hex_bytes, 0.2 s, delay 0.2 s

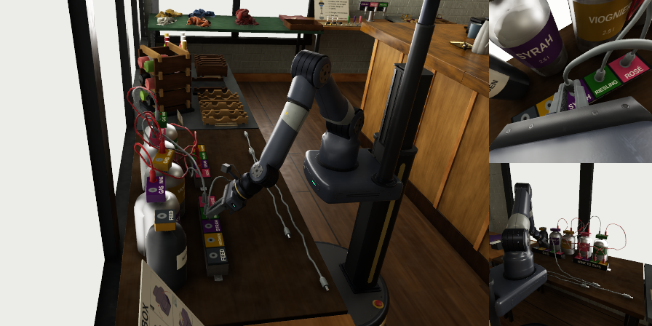R -60 790 1067, -70 71 6, 9 0 100, 16. Base. Camera 891, 3 49 87, 100 -6 0

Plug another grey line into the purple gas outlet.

7B980083E800800800FFF800800800
